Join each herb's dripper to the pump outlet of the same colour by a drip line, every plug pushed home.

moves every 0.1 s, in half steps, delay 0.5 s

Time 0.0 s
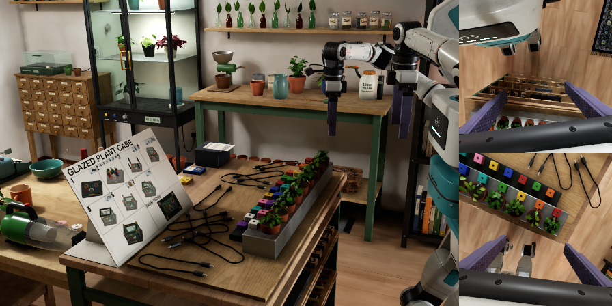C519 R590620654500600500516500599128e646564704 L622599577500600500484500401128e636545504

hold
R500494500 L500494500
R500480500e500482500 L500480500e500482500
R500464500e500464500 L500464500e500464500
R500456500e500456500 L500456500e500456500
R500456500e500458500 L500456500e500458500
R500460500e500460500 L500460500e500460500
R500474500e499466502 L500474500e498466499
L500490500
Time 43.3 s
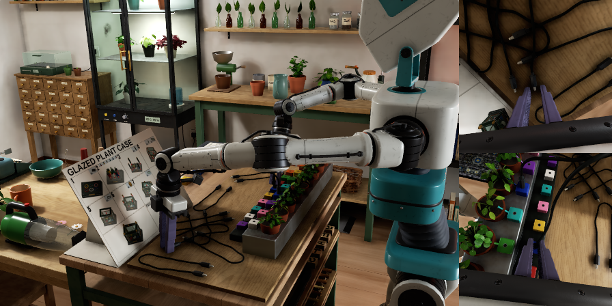C519 R539660629484588456406500535011e615592695 L456673548490600502556507417021e525589510

R499498502500500500509
hold
hold
hold
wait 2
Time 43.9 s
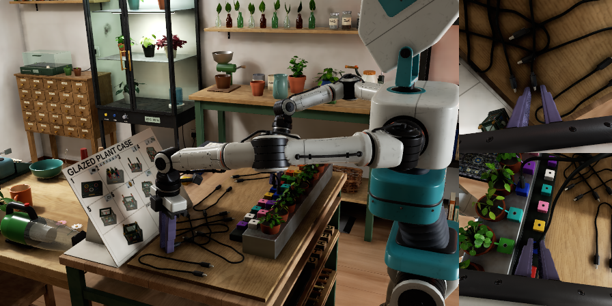C519 R539660629484588456406500535011e615592695 L455673548491600502556507417021e525589510

R502494501 L500500500
R502486505 L500496500
R504474514 L500486500
R509460521 L502476501502500501500
R513442527e522466509 L504466502503498499500
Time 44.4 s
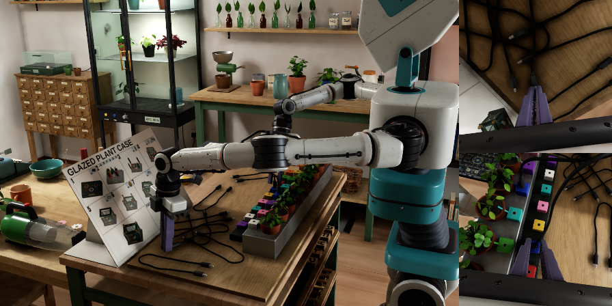C519 R539660629483588456407500536020e615592695 L455673548490600502556507417003e525589510

R514428534500500500540e526462511 L504458502503496499500e502478492
R515418540501500498540 L505446503504494500500e503466486
R518414543501498498540 L509434505507492499500e506464480
R520414544500494500540 L511428506510490498500e510466476
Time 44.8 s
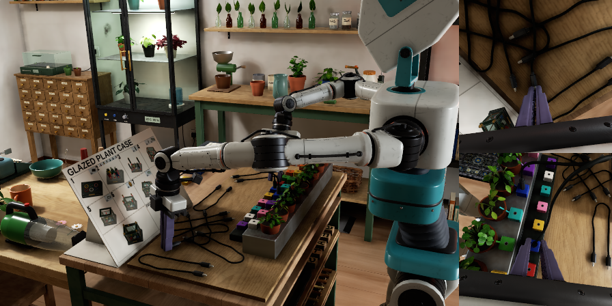C519 R539656631483588456407500536020e618590696 L455671548490600502556507417003e526588509

R519410546500492500540 L511414508512488499500
R519412549500492500540 L516404508512484499500
R521416550500492500540 L517398511514482499500
R523420551501490498540 L518394514517480498500
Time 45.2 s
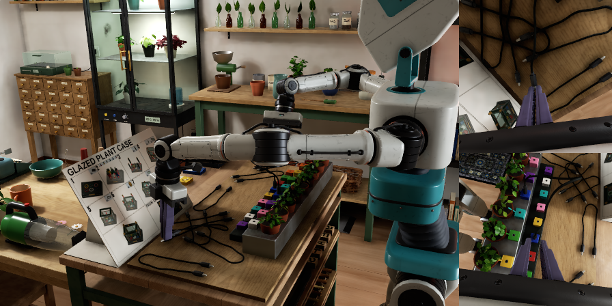C519 R543639639484588456407500536020e624582698 L457660548490599505559509420003e526582505

R523424551501490498526e509468496 L519392515520478497500
R520436544500492500500 L519390515520476497500
R516450538500494500500 L521388516522476496500
R511466526 L523392517522476496500
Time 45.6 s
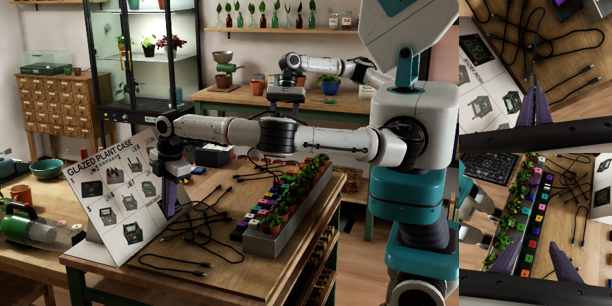C519 R547619650486588455405500530083e628576699 L459640550489599512567516428003e529573499

R506480514 L526396518521476495500
R503492506 L531398523522476493500e518466491
R501498503 L535402528523476492500e520466492
L542408531523478492500
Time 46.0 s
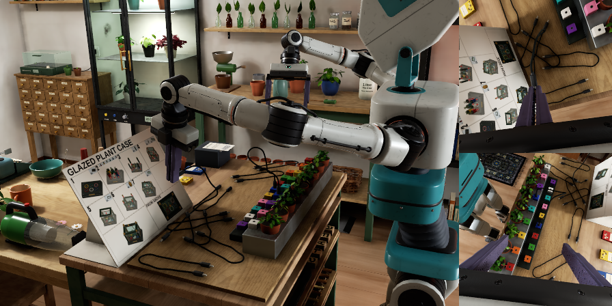C519 R552603660489588454403500524120e629571698 L464616553487596525579525444003e533565494

L547412536521480491500
R498500499 L550416538521478491500
L556420543523478490500
L562424546523480490500
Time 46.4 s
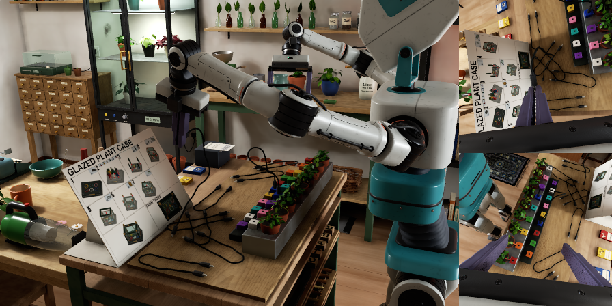C519 R553599663489588454403500523120e629570698 L470592558485591539589529465003e537558491

L567428549523480487500
L571434553523480487500e520478488
L577440556523482487500e521480486
L578448557523484487500e519482490
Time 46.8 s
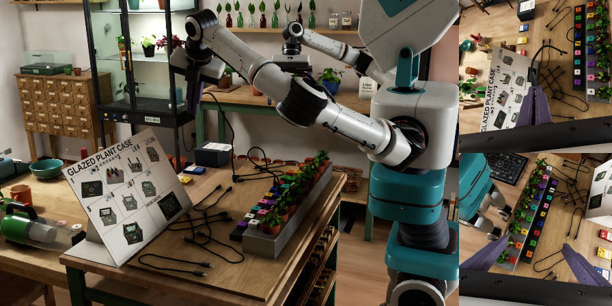C519 R553599664489588454403500523120e629570698 L481573566484585550595527486003e541553489

L577454559521484486500
L579462560518486487500
L584468560516490491500
L584474560514490491500
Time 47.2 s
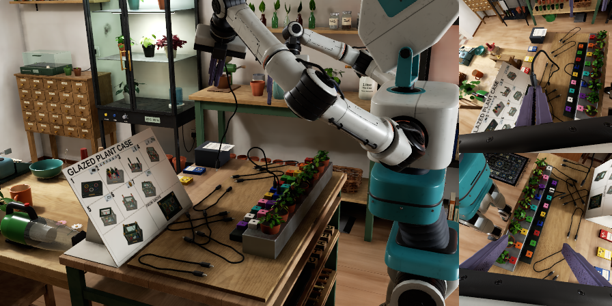C519 R553599663489588454403500523120e629570698 L496557577482577561598519505003e546549486

L584482560513492493500
L583490562510494494500e519470515
L578494557508496493500e522468518
L572498552
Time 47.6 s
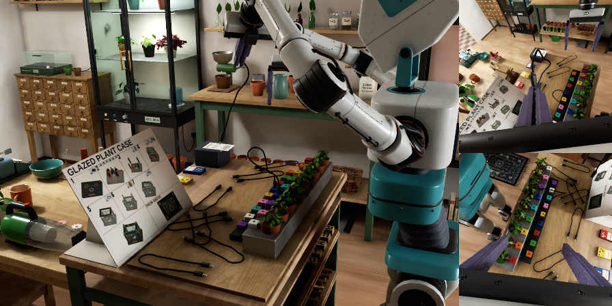C519 R553599664489588454403500523120e629570698 L514548590481569570598508519003e549544486

L564502545503500499500
L555504541503500499500
L548502534
L538502527
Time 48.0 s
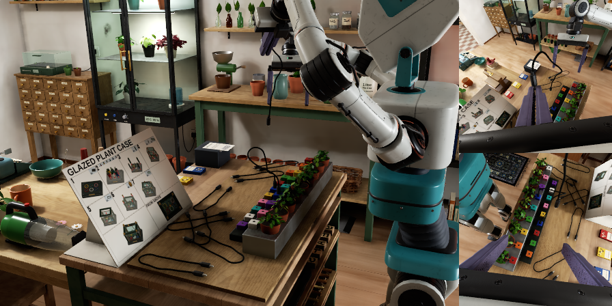C519 R553599663489588454403500523120e629570698 L533544604480564574597502525003e554538490

L530502520
L520500513
L511500508
hold
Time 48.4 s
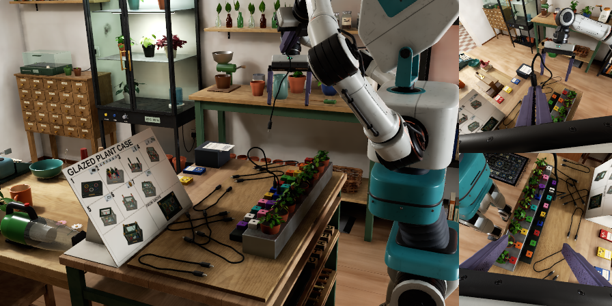C519 R553599664489588454403500523120e629570698 L547545614480563575597500526003e557533495

hold
L500500500
hold
hold
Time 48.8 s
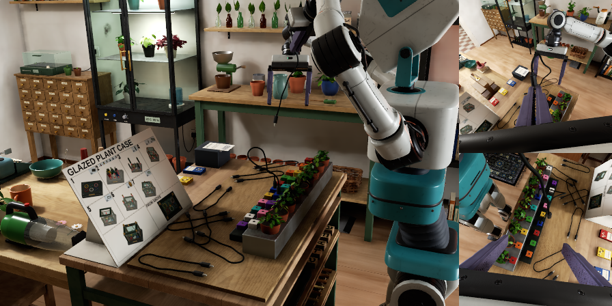C519 R553599664489588454403500523120e629570698 L553545618480563575597500526003e558531498

hold
hold
hold
hold
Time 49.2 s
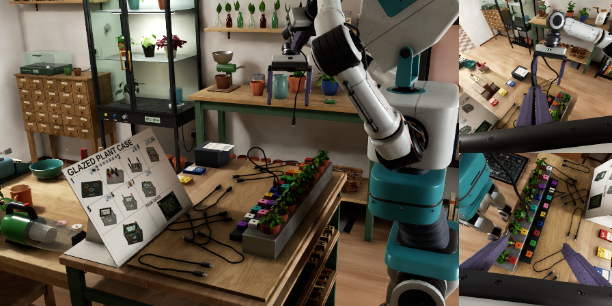C519 R553599663489588454403500523120e629570698 L553545618480563575597500525003e558531498

hold
hold
hold
hold
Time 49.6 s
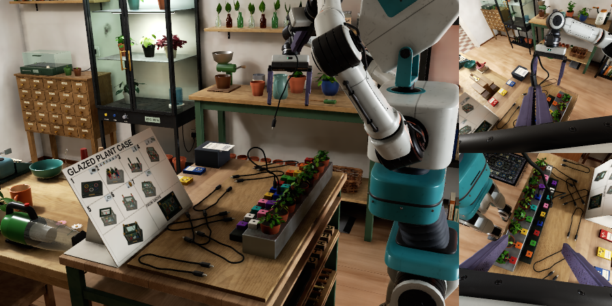C519 R553599663489588454403500523120e629570698 L553545618480563575597500526003e558531498

hold
hold
hold
hold
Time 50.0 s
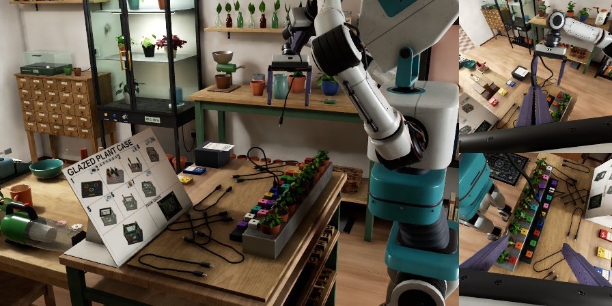C519 R553599663489588454403500523120e629570698 L553545618480563575597500526003e558531498

hold
hold
hold
hold
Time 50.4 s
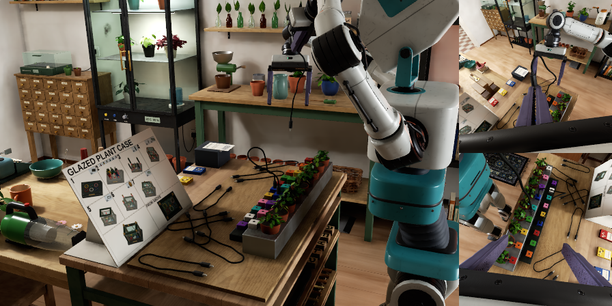C519 R553599663489588454403500523120e629570698 L553545618480563575597500526003e558531498

hold
hold
hold
hold
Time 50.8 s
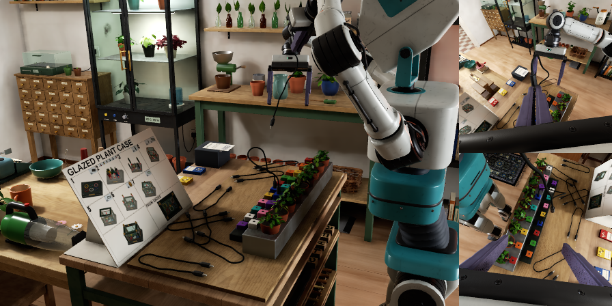C519 R553599663489588454403500523120e629570698 L553545618480563575597500526003e558531498

hold
hold
hold
hold
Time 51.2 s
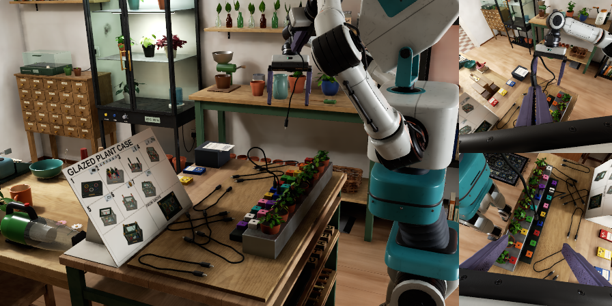C519 R553599663489588454403500523120e629570698 L553545618480563575597500526003e558531498

hold
hold
hold
hold
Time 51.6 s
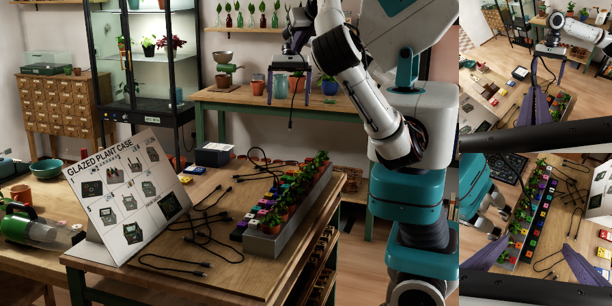C519 R553599663489588454403500523120e629570698 L553545618480563575597500526003e558531498

hold
hold
hold
hold
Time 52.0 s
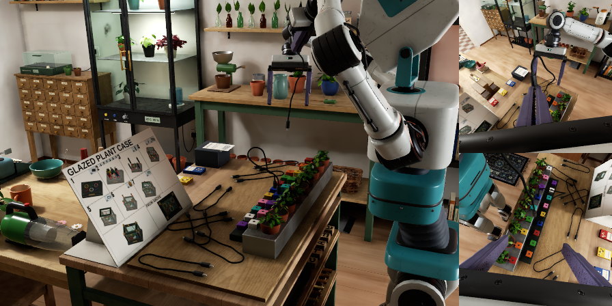C519 R553599663489588454403500523120e629570698 L553545618480563575597500526003e558531498

hold
hold
hold
hold
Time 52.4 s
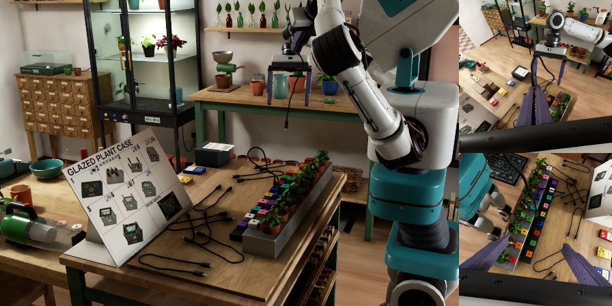C519 R553599663489588454403500523120e629570698 L553545618480563575597500526003e558531498

hold
hold
hold
hold
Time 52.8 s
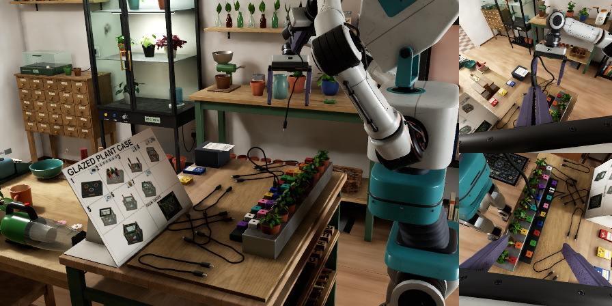C519 R553599663489588454403500523120e629570698 L553545618480563575597500526003e558531498

hold
hold
hold
hold
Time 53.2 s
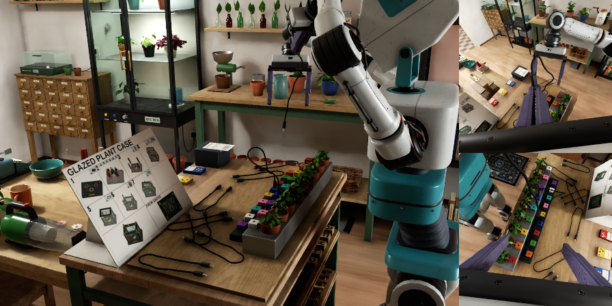C519 R553599663489588454403500523120e629570698 L553545618480563575597500526003e558531498

R497510489500498504460
R493522474499498511460
R488536455497500514460
R484542440495500518500e519522512
R485534433497500514460e512510507
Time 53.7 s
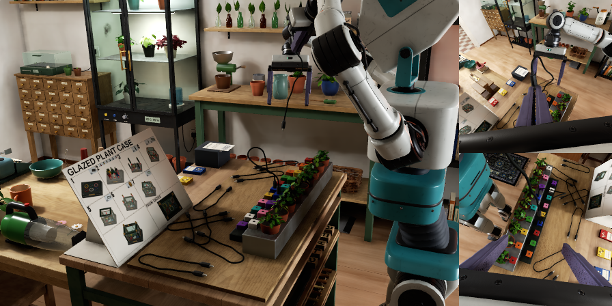C519 R553599663489588454403500523120e629570698 L553545618480563575597500526003e558531498

R486522436498500508460
R485512442498500504460
R489506451500500500460
R493500467500500500462
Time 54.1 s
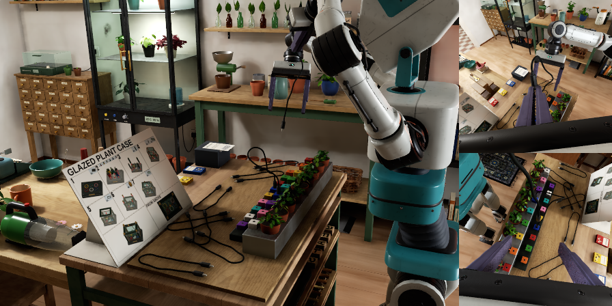C519 R551607654481586453403490522082e633574700 L553545618480563575597500525003e558531498

R495498479
hold
hold
R500500500498500499466
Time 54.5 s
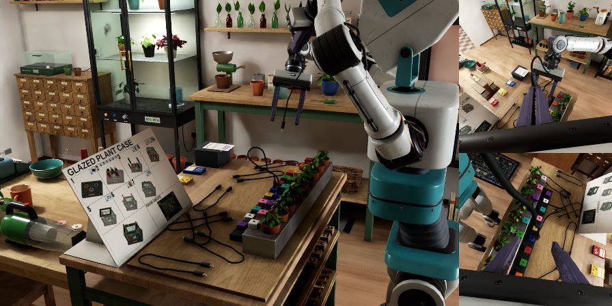C519 R548610641478585453403487523051e630574699 L553545618480563575597500526003e558530498

hold
hold
hold
hold
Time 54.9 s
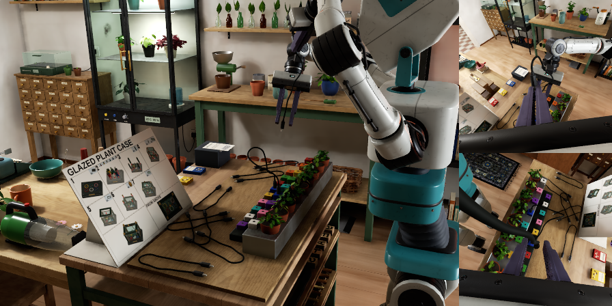C519 R547610639477585453403487523034e629574699 L553545618480563575597500526003e558530498

hold
R503506499 L496508498500498500500
R505514496501500498500 L493520496
R509528491502500496500 L488534493500496500500
R512542486501500494500 L480548491503494499500e496512478
R515552485501500494500 L474566489503494499500e495518470
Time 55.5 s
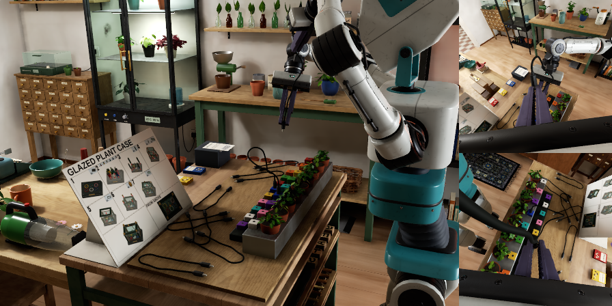C519 R547610639478585452403487523012e628574699 L553545618480563575597500526003e558530498

R517558484502500492500 L469580486503492499500
R515560485500500491500e497510501 L465588484503490499500
R510562489500500491500 L465590484503490499500
R506564492502500492500 L466588487503490499500
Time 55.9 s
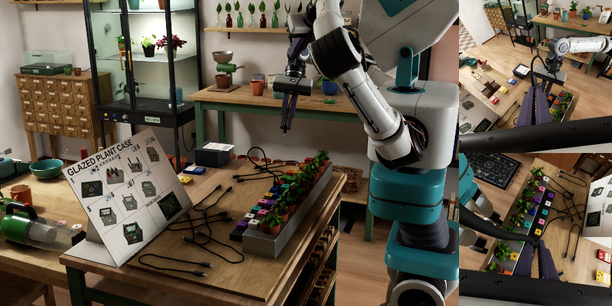C519 R549616637480586453403490523012e629576699 L550552617478562575596499529003e557532494

R504564493502500492500 L466584487503492499500
R504556488 L473572488503492499500e493514487
R503546481501500498500 L479556489503494499500e497508494
R503534477501500498500 L486536493500496500500
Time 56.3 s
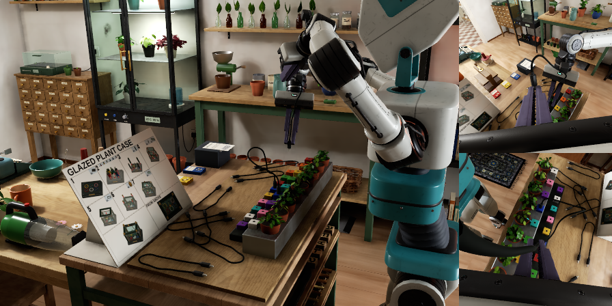C519 R552629634485587453403496523012e628579700 L543571614473560575594498535003e555537488

R504522475 L491522495500498500500
R503510481 L496512498500498500500
R502504488
R501502494
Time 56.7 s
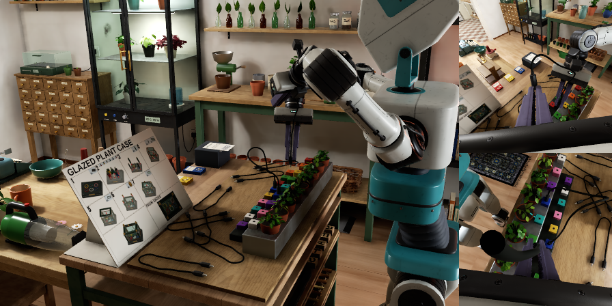C519 R553642631489588454403500523012e625584699 L536587611469559575592496540003e553541486

hold
hold
hold
R499504497
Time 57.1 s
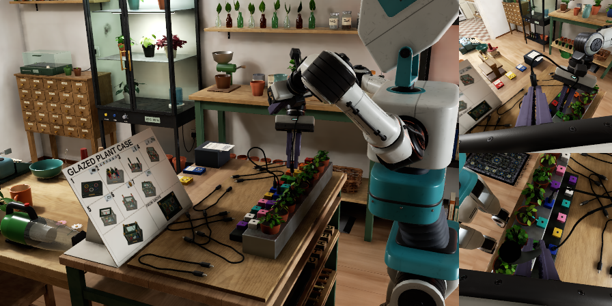C519 R553645627490588454403500523012e623585699 L535591610468559575591496541003e552541486

R499508497
R498512499
R500514500
R500512500
R500510500
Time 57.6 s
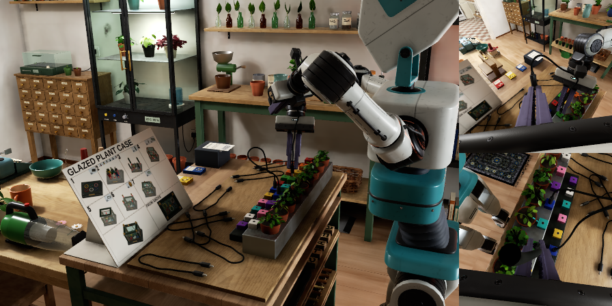C519 R553646626490588454403500523012e623585699 L535590610468559575591497541003e552541486

R500510500
hold
hold
R501514498
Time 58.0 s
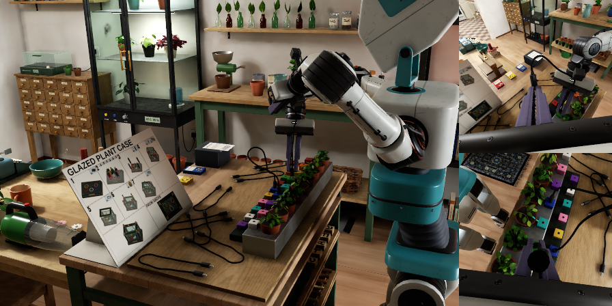C519 R553648626489588454403500523012e623586699 L535590610468559575591497541003e552541486

R501520498
R501522498
R501524498
R499528497
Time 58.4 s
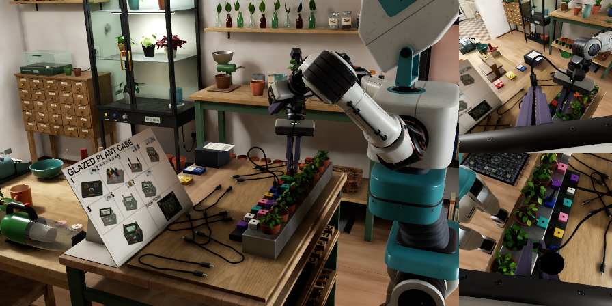C519 R553648626489588454403500523012e623587699 L535590610468559574591497541003e552541486

R499530497
hold
hold
R500516500
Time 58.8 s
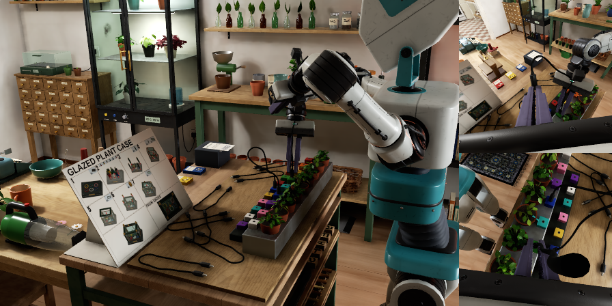C519 R553649626489588454403499523012e623587699 L536590610468559575591497541003e552541486

R500508500
hold
hold
hold
hold
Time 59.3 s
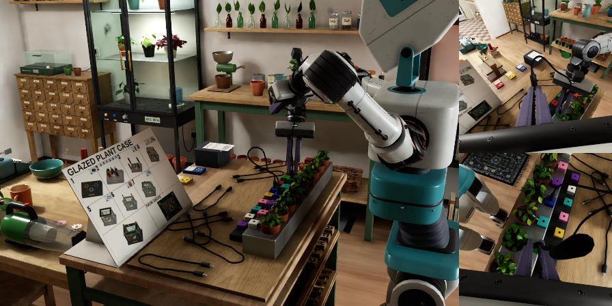C519 R553650626489588453403500523012e623588699 L536590610468559575591497541003e552541486

R500502500e500492500
R500498500501500498510
R500498500501500498505
hold
L500500500
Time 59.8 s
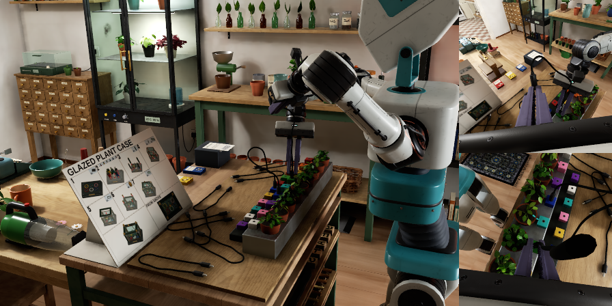C519 R553650626489588454403500523012e623588699 L535590610468559575591497541003e552541486

hold
hold
hold
R501494503
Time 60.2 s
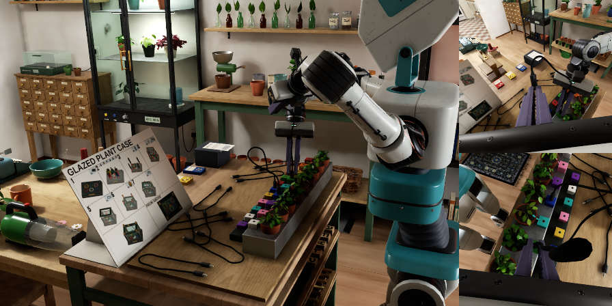C519 R553650626490588454403501523022e623587699 L535590610468559574591497541003e552541486

R503486508
R503472515
R504458522500500500516 L500502500
R505442530 L498506504503496499500
R503432533501502498500 L495514509504492500500e490502515
